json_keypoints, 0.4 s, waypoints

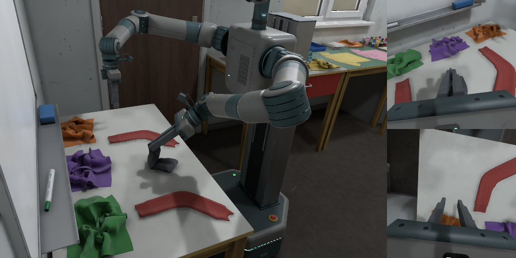R 641 -197 884, 0 0 -100, -1 100 0, 38. L 585 185 872, 73 -25 -63, -32 -95 0, 7. Base. Camera 866 1065 1469, -39 -78 -49, -91 42 5
{"right": {"points": [641.6, -197.8, 1003.5, 641.8, -226.3, 883.4, 641.0, -168.3, 883.6]}, "left": {"points": [497.0, 214.7, 948.4, 580.7, 172.2, 872.5, 589.3, 197.5, 872.5]}, "base": [0.0, 0.0, 0.000]}

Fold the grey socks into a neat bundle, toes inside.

{"right": {"points": [641.6, -197.7, 1003.6, 641.7, -226.3, 883.5, 641.0, -168.3, 883.7]}, "left": {"points": [463.1, 248.4, 914.2, 543.8, 192.7, 843.9, 555.5, 215.3, 843.9]}, "base": [-0.2, -0.1, 0.000]}
